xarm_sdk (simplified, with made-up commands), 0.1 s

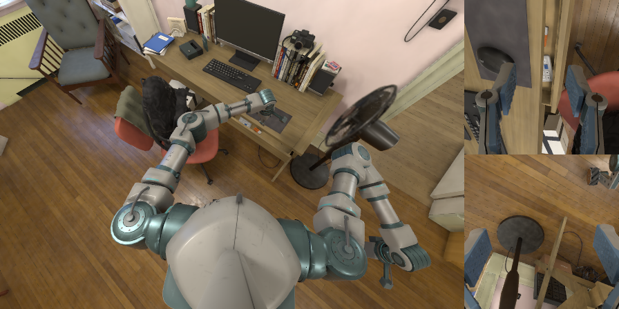R 45 -519 273, 0 0 -100, 0 100 0, 96. L 602 -102 315, 26 -16 -95, -81 50 -31, 49. Base. Camera 52 3 1064, 39 6 -92, 14 -99 0
right.set_servo_cartesian([44.7, -518.9, 272.6, 179.9, -0.1, -180.0])
right.set_gripper_position(850)
left.set_servo_cartesian([602.1, -102.2, 314.9, -162.1, 0.2, -121.6])
left.set_gripper_position(438)
base.move(0.0, 0.0, 0.0)

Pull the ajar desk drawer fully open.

right.set_servo_cartesian([44.6, -518.8, 272.6, 179.9, -0.1, -180.0])
left.set_servo_cartesian([602.4, -102.5, 313.1, -162.1, 0.2, -121.5])
